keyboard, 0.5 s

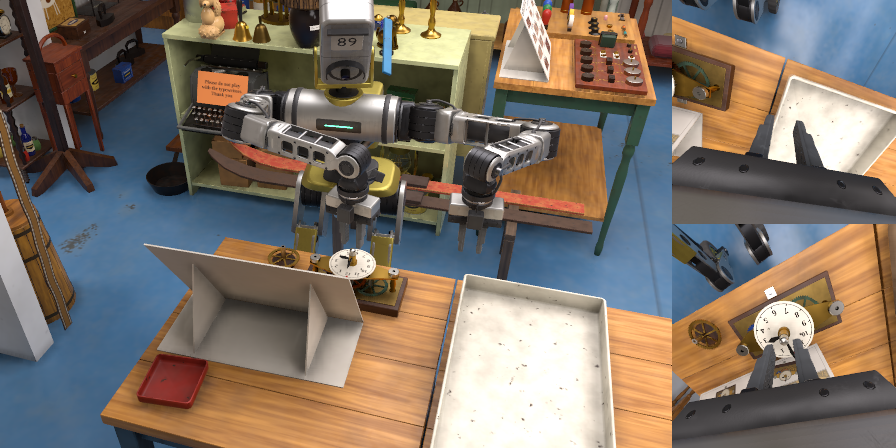R 34 891 1146, 0 100 0, 88 0 -48, 26. L 291 874 1101, 0 100 0, 98 0 -19, 28. Base. Camera 1049, 0 59 80, 100 0 0

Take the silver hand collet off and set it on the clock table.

R> f25 e2
